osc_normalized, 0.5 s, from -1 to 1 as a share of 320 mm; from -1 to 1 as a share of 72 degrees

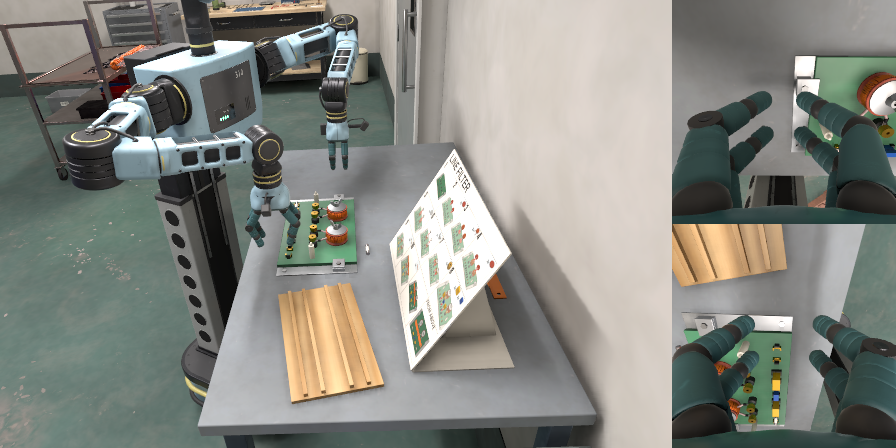R 392 -242 134, -1 -1 -100, -86 -51 1, 49, tips 19 -33 131, 19 33 131, -19 33 131, -19 -33 131. L 322 197 117, 0 0 -100, 46 -89 0, 20, tips 19 18 131, 19 -18 131, -19 -18 131, -19 18 131. Base. Camera 966 -953 713, -43 73 -53, 88 47 -6

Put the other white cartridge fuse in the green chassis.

[0.266, 0.362, -0.113, 0.003, 0.000, -0.727, 0.11, 0.000, 0.000, 0.000, 0.000, 0.000, 0.000, 0.000, 0.000, 0.000, 0.000, 0.000, 0.000, -0.052, 0.451, 0.084, 0.000, 0.000, 0.000, 0.64, 0.000, 0.000, 0.000, 0.000, 0.000, 0.000, 0.000, 0.000, 0.000, 0.000, 0.000, 0.000, 0.000, 0.000, 0.000]
